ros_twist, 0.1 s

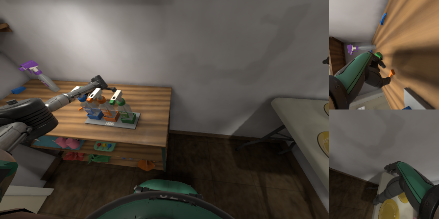R 489 -498 351, 0 0 -100, 99 -17 0, 96, tips 15 -12 123, 21 106 124, 4 106 125, -13 107 122, -28 104 102. L 540 566 36, -50 50 -71, -70 -71 0, 19, tips 15 -23 125, 15 -71 126, 6 -44 74, -10 -40 66, -21 -39 60. Base. Camera 127 9 545, 62 8 -78, 11 -99 -1

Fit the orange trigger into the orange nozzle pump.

right_twist: {linear: {x: 0.000, y: 0.000, z: 0.000}, angular: {x: 0.00, y: 0.00, z: 0.00}}
right_gripper: {position: 0.096}
right_thumb: {thumb_x: 0.000, thumb_y: 0.000, thumb_z: 0.000}
right_index: {index_x: 0.000, index_y: 0.000, index_z: 0.000}
right_middle: {middle_x: 0.000, middle_y: 0.000, middle_z: 0.000}
right_ring: {ring_x: 0.000, ring_y: 0.000, ring_z: 0.000}
right_little: {little_x: 0.000, little_y: 0.000, little_z: 0.000}
left_twist: {linear: {x: -0.011, y: 0.000, z: -0.030}, angular: {x: 0.00, y: 0.00, z: 0.00}}
left_gripper: {position: 0.020}
left_thumb: {thumb_x: 0.000, thumb_y: 0.000, thumb_z: 0.000}
left_index: {index_x: 0.000, index_y: 0.000, index_z: 0.000}
left_middle: {middle_x: 0.000, middle_y: 0.000, middle_z: 0.000}
left_ring: {ring_x: 0.000, ring_y: 0.000, ring_z: 0.000}
left_little: {little_x: 0.000, little_y: 0.000, little_z: 0.000}
cmd_vel: {linear: {x: 0.000, y: 0.000}, angular: {z: 0.00}}
